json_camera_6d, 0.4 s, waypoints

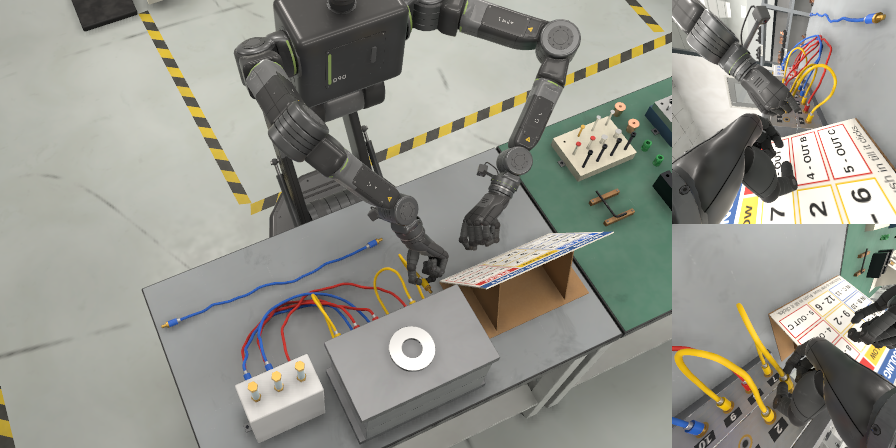R 207 147 1765, -2 99 15, 79 -8 61, 4, tips 17 33 106, 18 59 108, 6 45 63, -10 43 56, -22 42 51. L 348 62 1780, 13 96 25, 88 -23 42, 12, tips 18 -28 106, 17 -66 108, 7 -43 74, -10 -40 66, -21 -39 60. Base. Camera 1745, -1 -49 -87
{"right": {"position": [0.207, 0.147, 1.765], "rotation": [-0.610, -0.131, 0.782, 0.792, -0.077, 0.605], "gripper": 0.004, "thumb": [0.017, 0.033, 0.106], "index": [0.018, 0.059, 0.108], "middle": [0.006, 0.045, 0.063], "ring": [-0.010, 0.043, 0.056], "little": [-0.022, 0.042, 0.051]}, "left": {"position": [0.348, 0.062, 1.780], "rotation": [-0.458, -0.161, 0.874, 0.879, -0.226, 0.419], "gripper": 0.012, "thumb": [0.018, -0.028, 0.106], "index": [0.017, -0.066, 0.108], "middle": [0.007, -0.043, 0.074], "ring": [-0.010, -0.040, 0.066], "little": [-0.021, -0.039, 0.060]}, "base": [0.000, 0.000, 0.000]}

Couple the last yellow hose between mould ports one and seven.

{"right": {"position": [0.209, 0.154, 1.764], "rotation": [-0.619, -0.160, 0.769, 0.785, -0.077, 0.615], "gripper": 0.000, "thumb": [0.018, 0.038, 0.104], "index": [0.019, 0.051, 0.104], "middle": [0.006, 0.044, 0.063], "ring": [-0.010, 0.043, 0.056], "little": [-0.021, 0.041, 0.052]}, "left": {"position": [0.347, 0.062, 1.779], "rotation": [-0.458, -0.161, 0.874, 0.879, -0.226, 0.420], "gripper": 0.012, "thumb": [0.017, -0.027, 0.107], "index": [0.017, -0.066, 0.107], "middle": [0.007, -0.043, 0.074], "ring": [-0.010, -0.040, 0.066], "little": [-0.021, -0.039, 0.059]}, "base": [0.000, 0.000, 0.000]}
